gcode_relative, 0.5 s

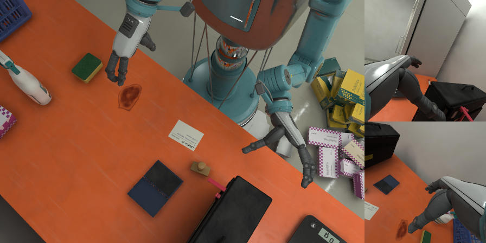R 518 1 1211, 0 0 -100, 100 0 0, 96, tips 15 -12 123, 21 106 124, 4 106 125. L 489 400 1131, 94 14 -32, 7 -97 -23, 96, tips 15 29 113, 21 -122 113, 4 -123 115. Camera 732 325 1842, -26 -22 -94, -65 76 0

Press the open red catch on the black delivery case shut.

T2 G91 G1 X1.1 Y-11.6 Z-6.2 A-7.6 B-9.3 C12.1 S96.0
